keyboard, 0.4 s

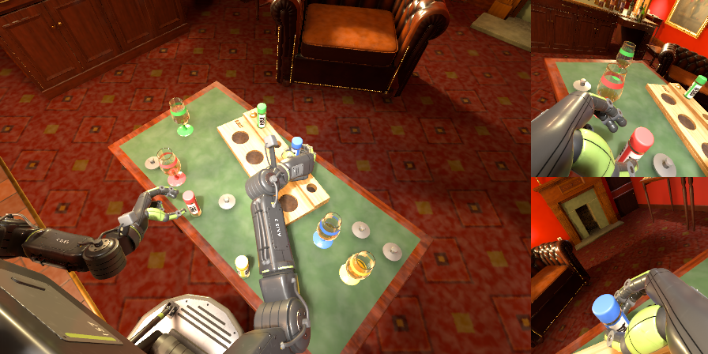R 100 657 509, -3 52 85, 100 1 3, 24, tips 15 27 124, 24 66 125, 7 67 125, -10 42 56, -22 42 51. L -228 673 339, 70 57 42, 52 0 -86, 44, tips 15 -18 124, 24 -76 125, 6 -77 125, -10 -40 66, -22 -39 60. Base. Camera 1578, 1 85 53, 100 -1 0

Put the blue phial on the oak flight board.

R> d1 f16 x15 thumb 1 1 0 middle -1 0 1 ring 0 1 -1 L> d19 f19 w12 x11 thumb 0 -9 -1 index -1 5 0 middle 0 5 -1 ring 0 0 -2 little 0 -1 -2
